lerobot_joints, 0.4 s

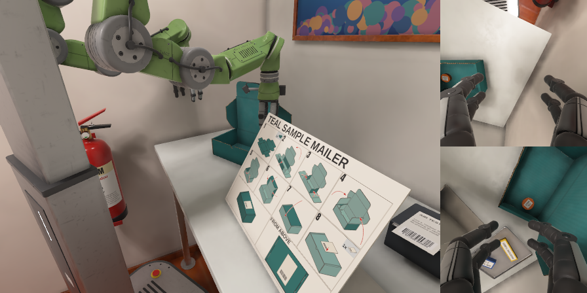R joints 9 -20 76 45 44 -124 12, 488 -260 177, 1 0 -100, 92 39 1, 49, tips 19 -33 146, 18 33 146, -18 33 146, -18 -32 146. L joints -9 -21 80 52 54 -140 -34, 481 133 238, 2 0 -100, 12 99 0, 103, tips 18 60 147, 18 -59 147, -18 -60 147, -18 60 147. Torso joints 827. Base. Camera -257 -682 490, 68 60 -42, 64 -77 -7
{"right_j1.pos": 8.9, "right_j2.pos": -20.0, "right_j3.pos": 75.8, "right_j4.pos": 44.6, "right_j5.pos": 43.5, "right_j6.pos": -124.0, "right_j7.pos": 11.5, "right_grip.pos": 39, "right_thumb_x.pos": 18.9, "right_thumb_y.pos": -33.0, "right_thumb_z.pos": 146.2, "right_index_x.pos": 18.4, "right_index_y.pos": 32.5, "right_index_z.pos": 146.1, "right_middle_x.pos": -18.4, "right_middle_y.pos": 32.6, "right_middle_z.pos": 146.0, "right_ring_x.pos": -18.4, "right_ring_y.pos": -32.3, "right_ring_z.pos": 146.1, "left_j1.pos": -9.3, "left_j2.pos": -21.5, "left_j3.pos": 79.8, "left_j4.pos": 51.9, "left_j5.pos": 54.0, "left_j6.pos": -140.3, "left_j7.pos": -33.8, "left_grip.pos": 82, "left_thumb_x.pos": 18.1, "left_thumb_y.pos": 59.6, "left_thumb_z.pos": 146.7, "left_index_x.pos": 18.4, "left_index_y.pos": -59.4, "left_index_z.pos": 147.0, "left_middle_x.pos": -18.4, "left_middle_y.pos": -59.6, "left_middle_z.pos": 147.0, "left_ring_x.pos": -18.4, "left_ring_y.pos": 59.6, "left_ring_z.pos": 146.7, "t1.pos": 826.5, "forward.pos": 0.0, "left.pos": 0.0, "turn_left.pos": 0.0}

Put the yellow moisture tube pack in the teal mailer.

{"right_j1.pos": 19.9, "right_j2.pos": -9.1, "right_j3.pos": 69.6, "right_j4.pos": 41.1, "right_j5.pos": 44.7, "right_j6.pos": -126.5, "right_j7.pos": -11.1, "right_grip.pos": 40, "right_thumb_x.pos": 18.9, "right_thumb_y.pos": -33.1, "right_thumb_z.pos": 146.2, "right_index_x.pos": 18.4, "right_index_y.pos": 32.7, "right_index_z.pos": 146.1, "right_middle_x.pos": -18.4, "right_middle_y.pos": 32.9, "right_middle_z.pos": 146.1, "right_ring_x.pos": -18.4, "right_ring_y.pos": -32.6, "right_ring_z.pos": 146.1, "left_j1.pos": -9.3, "left_j2.pos": -21.4, "left_j3.pos": 79.8, "left_j4.pos": 51.8, "left_j5.pos": 54.0, "left_j6.pos": -140.3, "left_j7.pos": -33.8, "left_grip.pos": 82, "left_thumb_x.pos": 18.1, "left_thumb_y.pos": 59.7, "left_thumb_z.pos": 146.7, "left_index_x.pos": 18.4, "left_index_y.pos": -59.8, "left_index_z.pos": 146.9, "left_middle_x.pos": -18.4, "left_middle_y.pos": -60.0, "left_middle_z.pos": 146.9, "left_ring_x.pos": -18.4, "left_ring_y.pos": 60.0, "left_ring_z.pos": 147.1, "t1.pos": 826.5, "forward.pos": 0.1, "left.pos": 0.0, "turn_left.pos": 0.0}
